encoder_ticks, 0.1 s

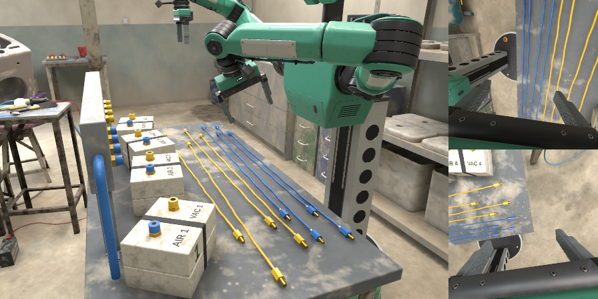R joints 153 56 -129 96 -58 104 -148, 504 -397 1184, 0 0 -100, 0 -100 0, 110. L joints 118 50 -107 104 -48 100 -45, 477 241 1034, -42 -13 -90, 90 -16 -40, 110. Torso joints 533. Base. Camera 853 1073 1270, -32 -88 -36, -94 34 -1
3785,2688,585,3141,1394,3227,368,110,3388,2618,830,3228,1506,3180,1541,110,533,0,0,2048

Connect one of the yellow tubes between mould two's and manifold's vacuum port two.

3778,2690,592,3147,1389,3223,385,110,3388,2620,828,3228,1498,3182,1539,105,533,0,0,2048
